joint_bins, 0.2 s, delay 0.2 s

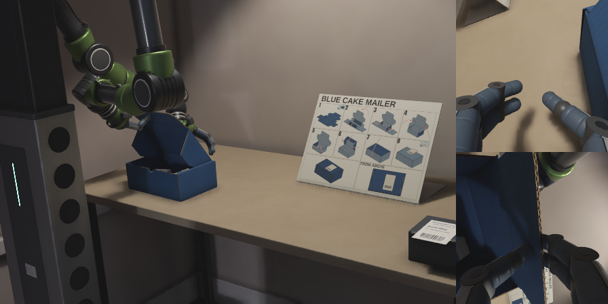R joints -81 -16 108 -39 -88 85, 329 38 1044, 98 -7 -19, 19 -1 98, 0, tips 0 -6 143, 12 8 147, -12 8 147. L joints -10 23 43 30 -89 -25, 541 -1 863, 23 -66 -71, -91 11 -40, 23, tips 0 21 145, 12 -20 146, -12 -20 146. Torso joints 812. Base. Camera -965 -1370 1423, 74 62 -26, 63 -77 -7

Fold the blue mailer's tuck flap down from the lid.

123 140 84 100 131 161 0 128 128 128 128 128 128 128 128 128 128 129 127 128 128 128 48 128 128 128 128 128 128 128 128 128 128 128 128 128
